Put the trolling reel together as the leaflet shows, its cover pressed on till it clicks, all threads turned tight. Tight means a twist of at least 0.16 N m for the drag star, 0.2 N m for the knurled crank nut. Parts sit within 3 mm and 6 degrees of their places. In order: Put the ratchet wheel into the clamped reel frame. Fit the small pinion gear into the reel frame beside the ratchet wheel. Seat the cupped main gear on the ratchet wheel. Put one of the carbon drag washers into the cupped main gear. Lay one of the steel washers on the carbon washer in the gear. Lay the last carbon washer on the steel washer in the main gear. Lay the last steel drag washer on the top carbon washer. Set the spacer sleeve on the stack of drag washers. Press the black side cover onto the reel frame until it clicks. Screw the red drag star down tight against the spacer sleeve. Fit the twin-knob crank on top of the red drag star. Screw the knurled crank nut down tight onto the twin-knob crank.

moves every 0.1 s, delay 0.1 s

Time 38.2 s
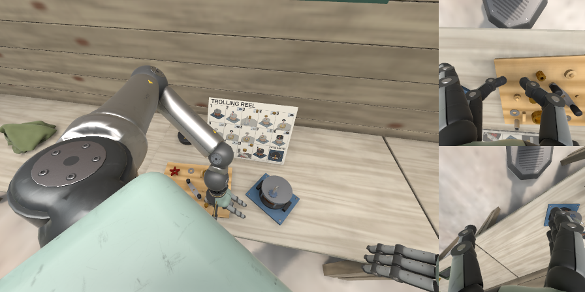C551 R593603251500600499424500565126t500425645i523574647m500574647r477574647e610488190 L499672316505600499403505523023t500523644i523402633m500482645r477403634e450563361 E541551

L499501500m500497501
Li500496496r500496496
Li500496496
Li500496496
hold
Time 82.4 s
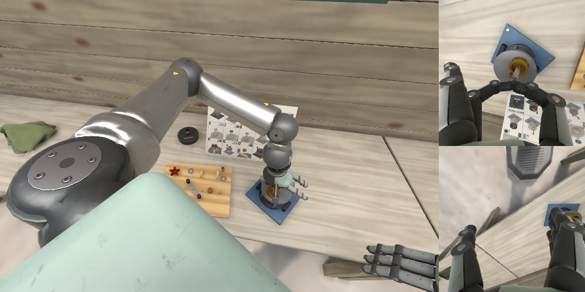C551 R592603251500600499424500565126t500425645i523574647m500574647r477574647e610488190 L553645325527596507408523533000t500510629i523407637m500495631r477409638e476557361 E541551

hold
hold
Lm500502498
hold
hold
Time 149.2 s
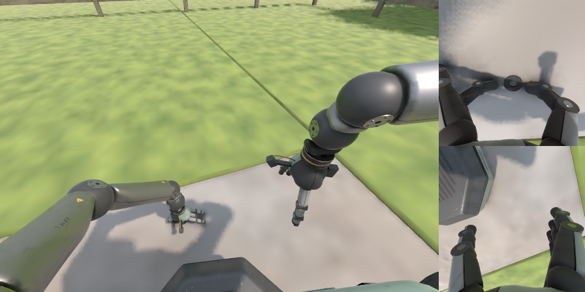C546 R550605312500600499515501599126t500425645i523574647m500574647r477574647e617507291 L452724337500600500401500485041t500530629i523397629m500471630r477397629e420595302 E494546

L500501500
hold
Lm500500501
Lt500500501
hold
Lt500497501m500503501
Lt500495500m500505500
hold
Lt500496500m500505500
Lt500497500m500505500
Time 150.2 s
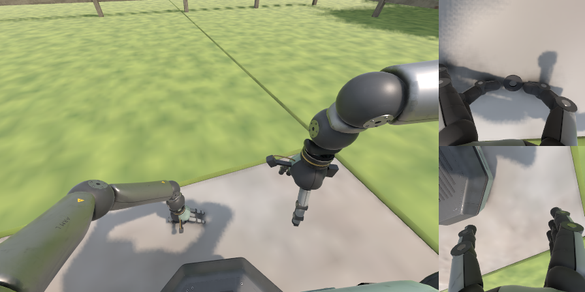C546 R550605312500600499515501599126t500425645i523574647m500574647r477574647e617507291 L451725337499600500401499485035t500527629i523397629m500475630r477397629e420595302 E494546

Lt500497500m500505500
Lt500497500m500505500
Lt500496500m500505500
Lm500505500
Lt500501500m500500501
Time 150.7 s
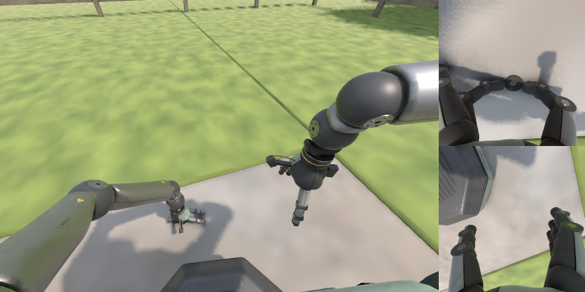C546 R550605312500600499515501599126t500425645i523574647m500574647r477574647e617507291 L451725337499600500401499485027t500525629i523397629m500481631r477397629e420595302 E494546

L501500500t500498499i500502501m500503499r500502502
Lt500497498i500506505m500505497r500506505
Li500506505m500504498
Lt500495499i500506505m500505498r500506505
L500500499i500506505r500506505
Li500506505r500506505
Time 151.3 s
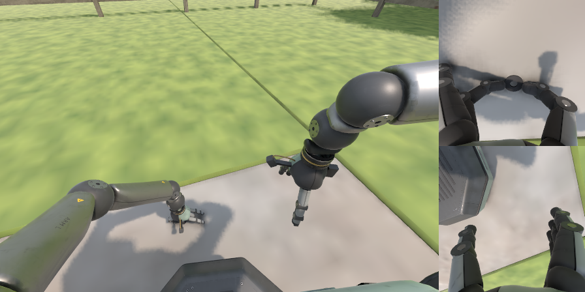C546 R550605312500600499515501599126t500425645i523574647m500574647r477574647e617507291 L452725337500600500401500485026t500525629i523402633m500482630r477401632e420595302 E494546

Li500506505m500506498r500506505
L499498500
L499495499t500496498i500506505r500506504
L498492499
L499491499
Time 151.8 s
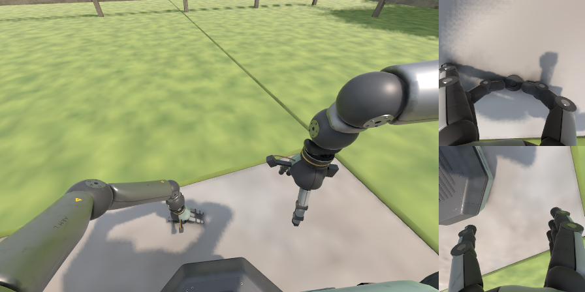C546 R550605312500600499515501599126t500425645i523574647m500574647r477574647e617507291 L452724337500600500401500485026t500525630i523406636m500482631r477406637e419594302 E494546

L500486500m500506497r500504503
L500479499i500499499r500505503
L501469500
L503461500r500501500
L505455499r500501500e484473507
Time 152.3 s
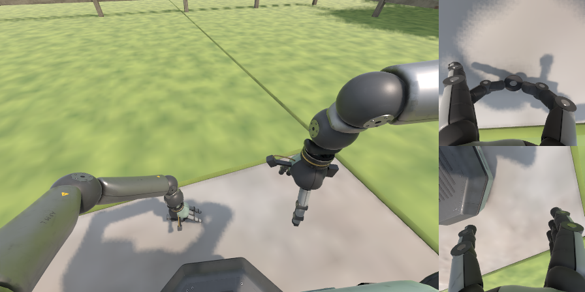C546 R551605312500600499515501599126t500425645i523574647m500574647r477574647e617507291 L452714337500600500401500485026t500525629i523412641m500482631r477414641e413588303 E494546

L508452498r500502501e488471508
L511449497r500504502e490472507
L514446497e492472506
L514447496e495473506
L515445497e497472506
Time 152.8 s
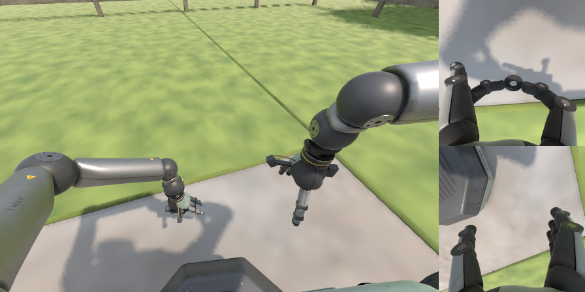C546 R551605312500600499515501599126t500425645i523574647m500574647r477574647e617507291 L457688336500600501401500485026t500525629i523413641m500482631r477417642e405573306 E494546

L514446496e500473506
L514446497e502471506
L515445496e504470506
L514447496499500500500e507462507
L513451497e509455506
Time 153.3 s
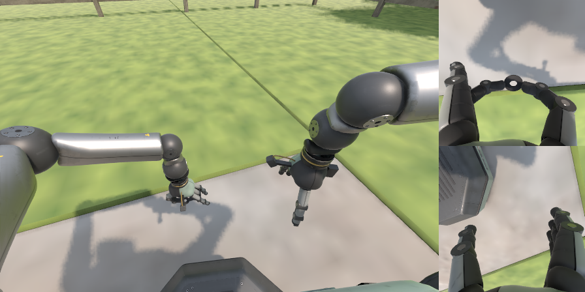C546 R550605312500600499515501599126t500425645i523574647m500574647r477574647e617507291 L465658334500600501401500485026t500525629i523413641m500482631r477417643e404556309 E494546

Re499499501 L512455497e512454503
L509464498e512461501
L507471498e509469499
L506477499
L503486498
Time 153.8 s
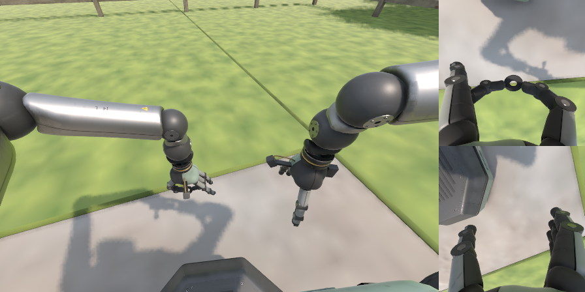C546 R550605312500600499515501599126t500425645i523574647m500574647r477574647e617507291 L471636333500600500401500485026t500525629i523413641m500482631r477417643e408534310 E494546

L501493499
hold
L500499500
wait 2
R499498499 L500499500
R499496499 L500496500
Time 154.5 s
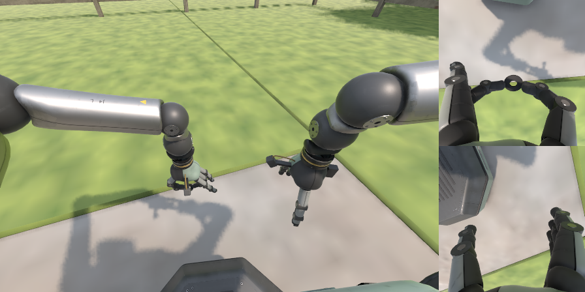C546 R550605312500600499515501599126t500425645i523574647m500574647r477574647e617507291 L472632333500600500401500485026t500525629i523413641m500482631r477417643e409532310 E494546

R499492500e500494501 L500492499e501493500
R500488500e500489502 L500488499e501488501
R500485499e499485502 L500485500e501485501
R500483499e499483501 L499483500e501484501
R500479499e499480500 L499479499e501481500
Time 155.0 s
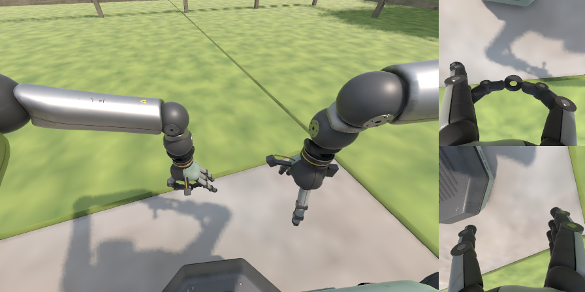C546 R550605312500600499515501599126t500425645i523574647m500574647r477574647e617507291 L472632333500600500401500485026t500525629i523413641m500482631r477417643e409532310 E494546

R499476499e500479500 L500476499e500479500
R499474499e500478499 L500474500e500478500
R500475500e500478499 L500475500e501478500
R500478500e499480501 L499479499e501480500
R500480500e499481502 L499481499e501481501
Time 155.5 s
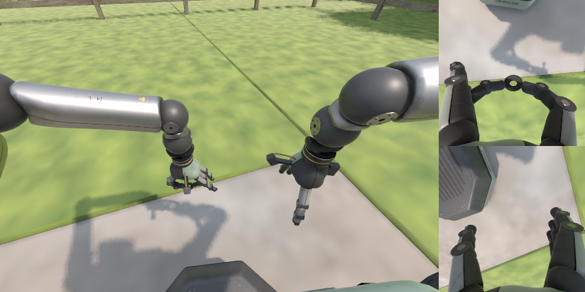C546 R550603312500600499515501599126t500425645i523574647m500574647r477574647e617506290 L472630333500600500401500485026t500525629i523413641m500482631r477417643e409531310 E494546

R500478499e499479501 L500478499e501480500
R500478499e499479500 L500478499e501480500
R499479499e499480501 L500479499e501481500
R499481499e499481502 L499481500e501482501
R500479499e499480501 L499479500e501481501
